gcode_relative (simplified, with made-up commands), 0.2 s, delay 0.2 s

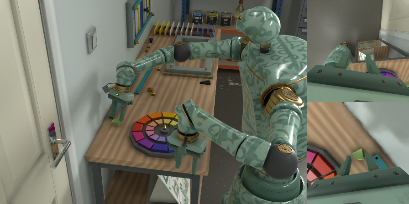R 705 -100 39, 19 23 -95, 78 -63 1, 41. L 432 356 146, 0 0 -100, 87 -49 0, 48. Base. Camera 528 1282 973, 1 -85 -53, -100 -1 -1

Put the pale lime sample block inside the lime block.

T1 G91 G1 X-0.1 Y-0.1 Z-2.9 A0.5 B-0.1 C0.0 S41.3
